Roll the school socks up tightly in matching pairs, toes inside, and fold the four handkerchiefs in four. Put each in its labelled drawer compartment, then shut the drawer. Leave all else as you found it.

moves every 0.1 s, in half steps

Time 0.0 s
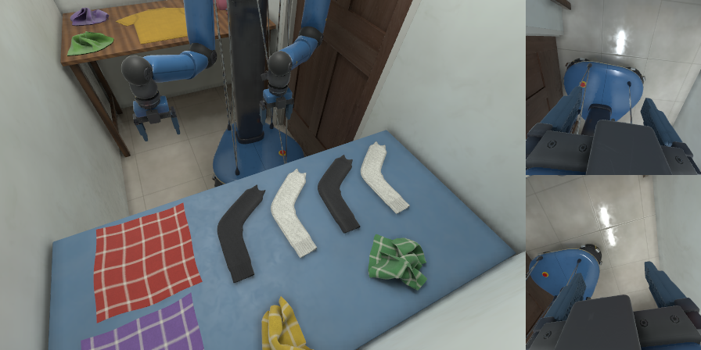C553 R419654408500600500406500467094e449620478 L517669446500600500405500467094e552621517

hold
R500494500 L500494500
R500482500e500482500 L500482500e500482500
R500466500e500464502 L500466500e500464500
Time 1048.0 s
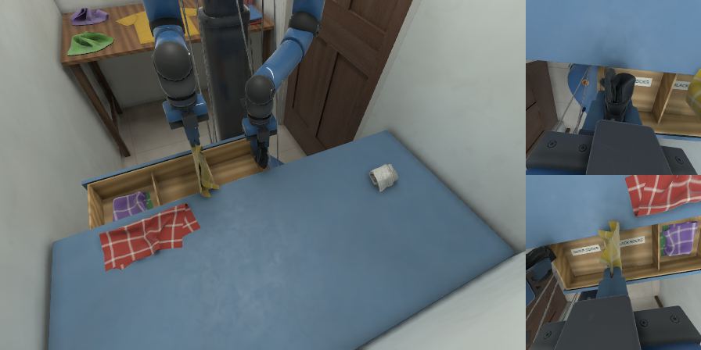C553 R456629375501600499409500460003e433586450 L500658393501600499406501467027e536589465

R486514516 L468518508501484503500
R491510511502500501500 L478512505500488500500
R497504507 L488506503500494500500
hold
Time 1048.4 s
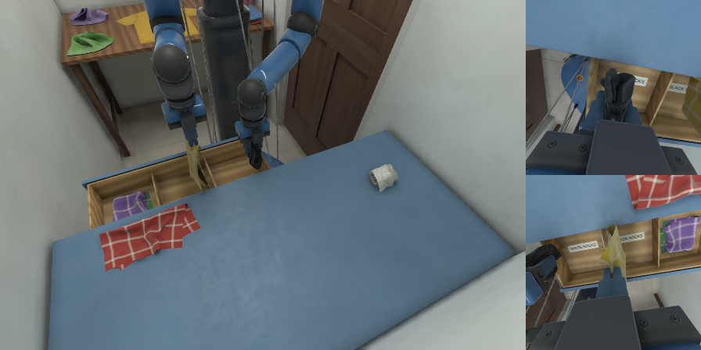C553 R454631377500600500408500460003e433585453 L496660395501600500408501460027e534588463

R500500500 L500500500
hold
hold
hold
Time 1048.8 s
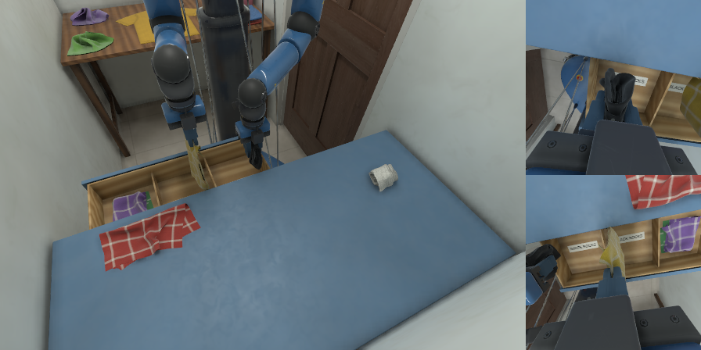C553 R454631377500600500408500460003e433585453 L496661394500600500408500460027e534588463

B500499500
B500497500
B499496500
B499495500
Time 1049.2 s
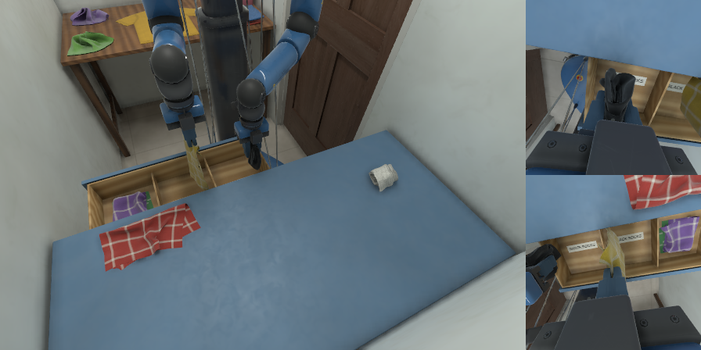C553 R453631376500600500408500460003e432585452 L495661394500600500408500460027e533588463

B499494500
B499492500
B499491500
B499491500
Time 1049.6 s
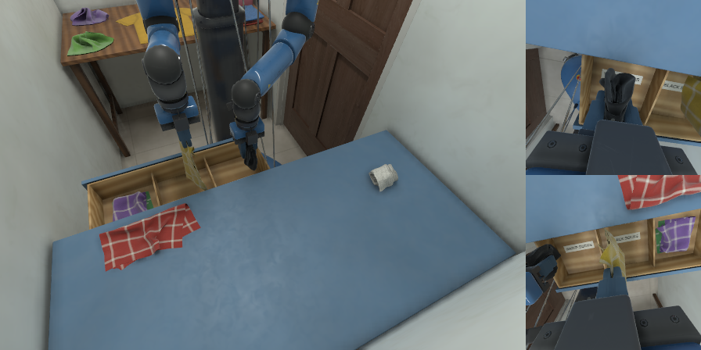C553 R450631376500600500408500460003e428585451 L492660393500600500408500460027e530588462

B498491500
B498490500
B499490500
B499490500
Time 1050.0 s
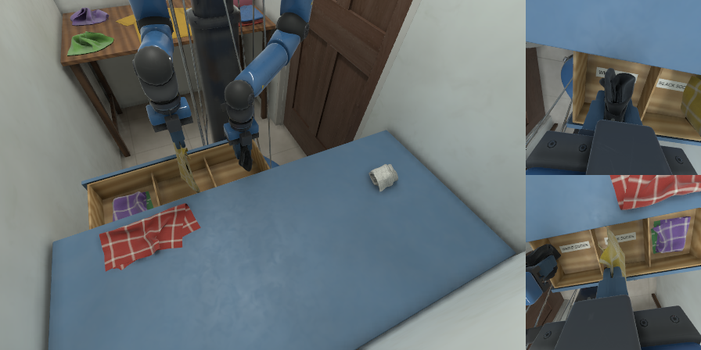C553 R445631374500600500408500460003e424585450 L487660392500600500408500460027e526588461

B498491500
B499492500
B499493500
B499493500
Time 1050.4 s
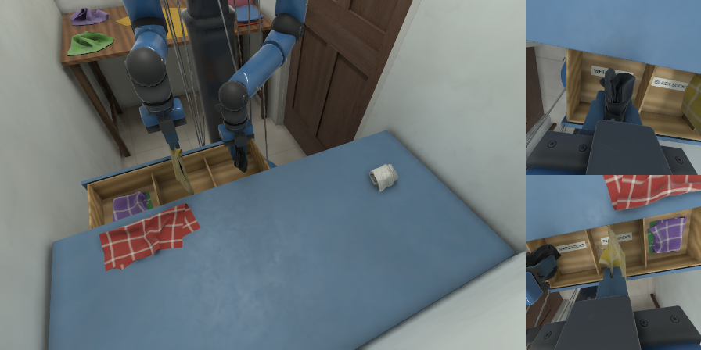C553 R442631373500600500408500460003e420585449 L483661391500600500408500460027e522588460

B499495500
B500496500
hold
hold
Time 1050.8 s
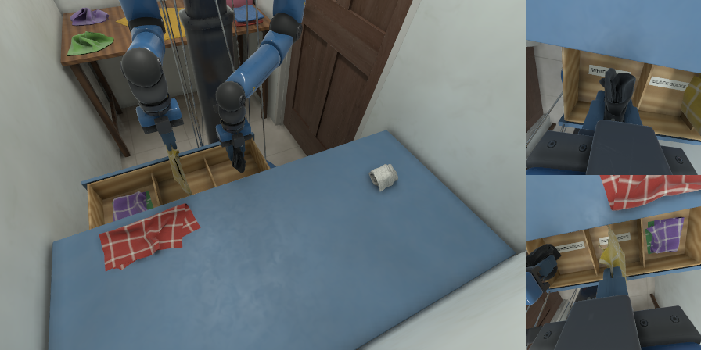C553 R440631373500600500408500460003e419585449 L482660391500600500408500460027e521588459

B499499500
B499497500
B500496500
B500495500
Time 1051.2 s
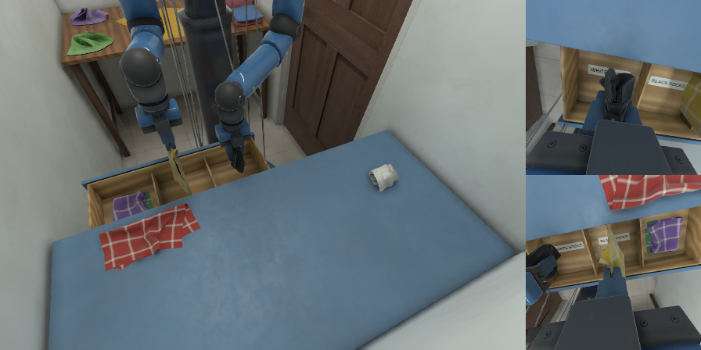C553 R439631373500600500408500460003e418585448 L481660390500600500408500460027e520588459

B499494500
B498493500
B499492500
B499491500
